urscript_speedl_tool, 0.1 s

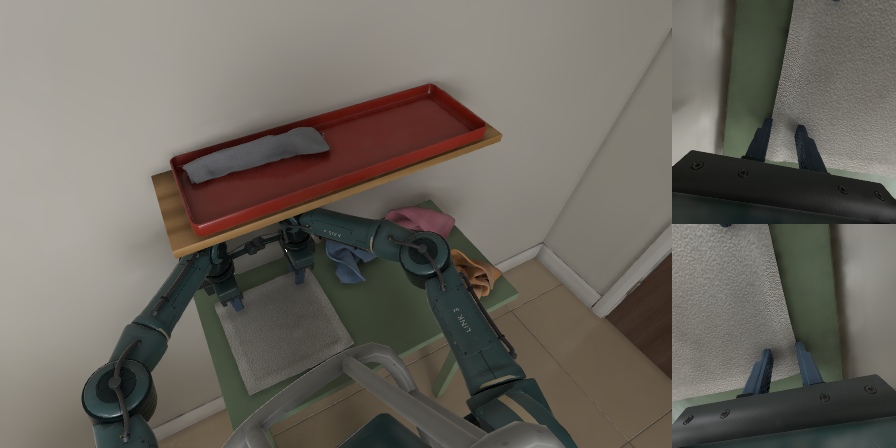R -110 820 565, -7 100 -4, -45 0 89, 32. L -249 820 492, 7 100 4, 44 0 -90, 32. Base. Camera 836, -1 75 67, 100 1 0

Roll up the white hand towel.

speedl(in_tool([0.000, 0.000, 0.000, 0.00, 0.00, 0.00]), a=5) # right
rq_move(193) # right
speedl(in_tool([-0.001, 0.001, 0.003, 0.02, 0.01, 0.00]), a=5) # left
rq_move(192) # left
set_base([0.000, 0.000, 0.00])
